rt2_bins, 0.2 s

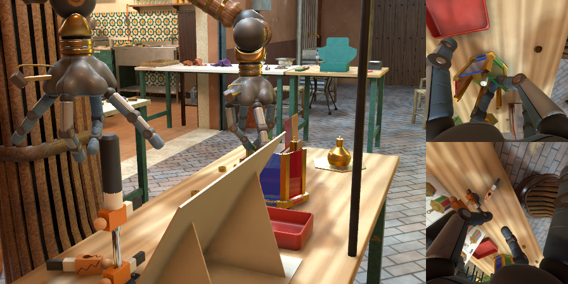R 416 -427 238, 0 0 -100, -25 97 0, 35, tips 0 -27 179, 146 0 157, 0 27 179, -146 0 158. L 585 18 159, 2 1 -100, -79 -61 -2, 0, tips 0 9 178, 116 0 177, 0 -8 178, -116 0 177. Base. Camera 1033 -1124 474, -43 87 -24, 90 44 -2

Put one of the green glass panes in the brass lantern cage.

0 128 128 128 128 128 128 210 128 128 128 128 128 128 128 128 128 128 128 128 128 128 119 128 128 128 255 128 128 128 128 128 128 128 128 128 128 128 128 128 128 128
